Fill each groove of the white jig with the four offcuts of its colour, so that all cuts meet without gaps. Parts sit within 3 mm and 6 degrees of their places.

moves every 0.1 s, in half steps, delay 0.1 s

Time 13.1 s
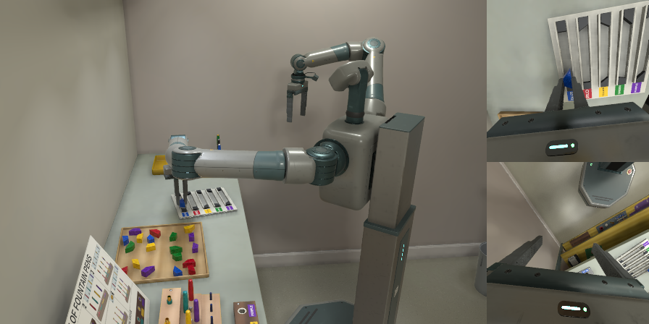C522 R565647754500600500444500417128e649566754 L436712654500600500595500530019e456630572

L504516493
hold
hold
hold
hold
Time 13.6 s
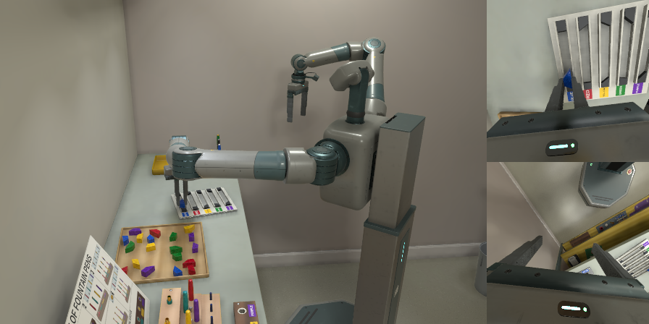C522 R565647754500600500444500417128e649566754 L436712654498600501595501530019e456631572

L505492498
L506472501
L507462504
L505460503
hold
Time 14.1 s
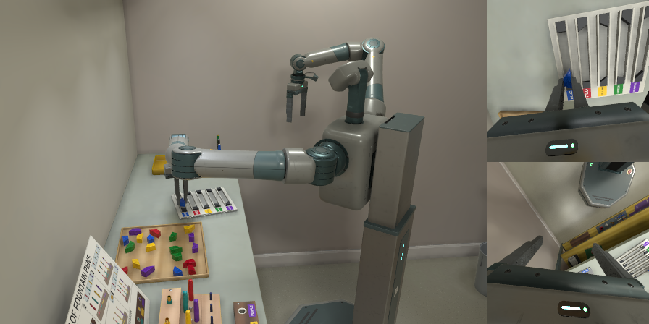C522 R565647754500600500444500417128e649566754 L436709654500600500595500530019e456630572

hold
hold
hold
L500506500
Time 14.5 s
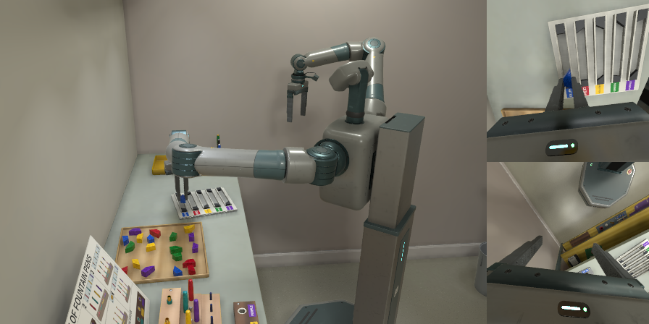C522 R565647754500600500444500417128e649566754 L437706655500600500595500530019e456628572

L501514498
L501524498
L501528498
L501528498
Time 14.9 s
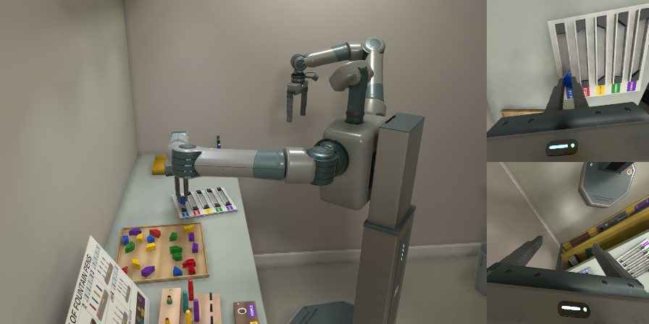C522 R565647754500600500444500417128e649566754 L436708655500600500595500530019e456629572

L502524496
L503518495
L504514493e499504506
hold
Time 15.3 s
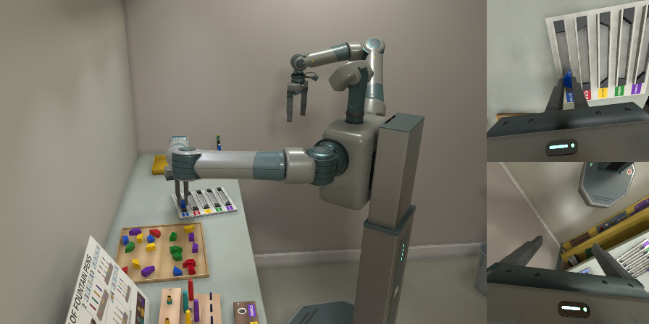C522 R565647754500600500444500417128e649566754 L436712655500600500595500530019e456632572

hold
hold
hold
L501500498500500500510
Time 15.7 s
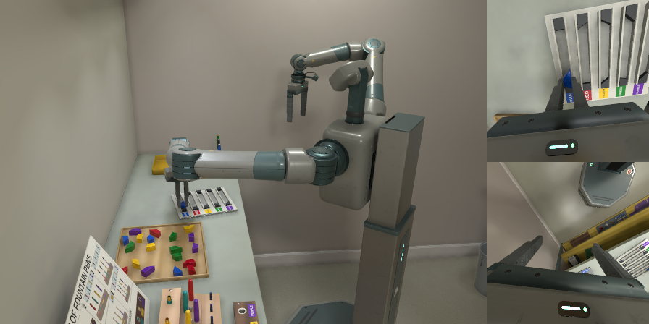C522 R565647754500600500444500417128e649566754 L437714654500600500595500530019e456631572

hold
hold
hold
L501486498
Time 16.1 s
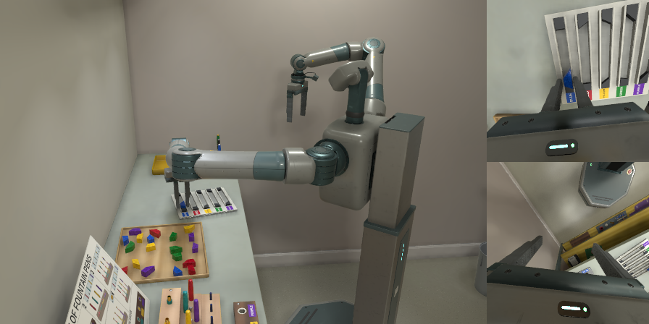C522 R565647754500600500444500417128e649566754 L437714654500600500595500530029e456632572

L501468498
L501456489500498500500
L505456471500496500500
L508464444500494500500
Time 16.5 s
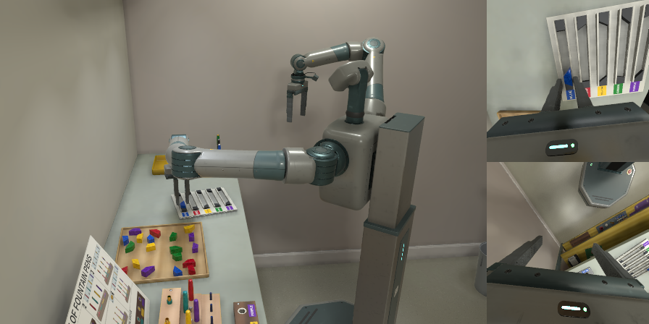C522 R565647754500600500444500417128e649566754 L437709654500600500595500531029e456630572

L509474418500492500500
L509480395500488500500
L511484378500486500500
L512488370500486500500
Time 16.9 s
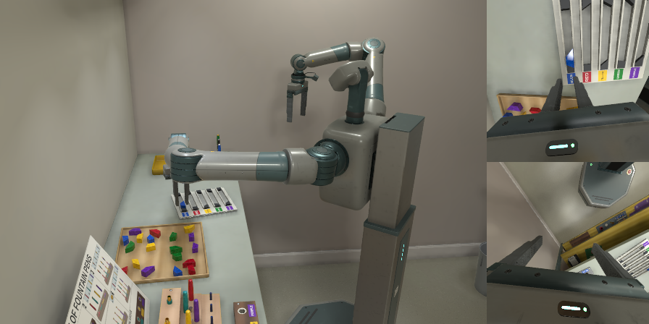C522 R565647754500600500444500417128e649566754 L438705640499600500593500536029e457627560

L514490367498486499500e531496382
L514492367498486499500e538498383
L514494367499484497500e544502383
L514496367499484497500e549508386
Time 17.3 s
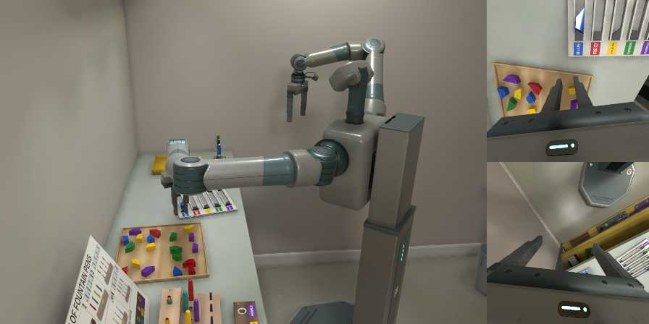C522 R565647754500600500444500417128e649566754 L440704618499600500590501543029e462627538

L514496367500484500500e556512385
L514496367500486500500e561510394
L514496367498486499500
L514496367498486499500
